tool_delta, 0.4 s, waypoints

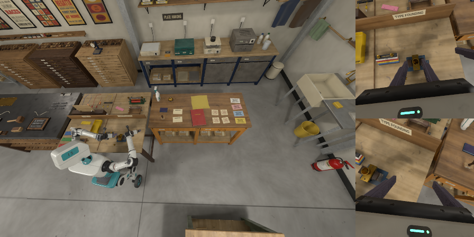R -632 1419 645, -13 86 50, 97 0 24, 128. L -875 1382 597, 1 88 48, 100 0 -1, 47. Base. Camera 1601, -5 86 50, 100 6 0

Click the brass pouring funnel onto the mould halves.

done
